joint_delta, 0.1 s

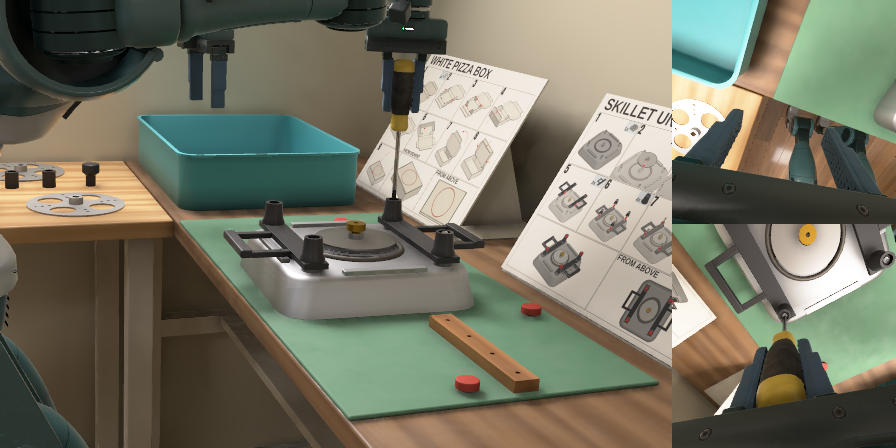R joints 95 0 -83 47 -92 98 -16, 574 -2 1041, 0 0 -100, -89 45 0, 29. L joints 90 68 -82 116 -87 96 -132, 401 296 1011, 1 -1 -100, 0 -100 1, 80. Torso joints 402. Base. Camera -233 -1226 1241, 49 84 -25, 87 -49 6

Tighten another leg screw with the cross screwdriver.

R501499497496503497196471 B500500500
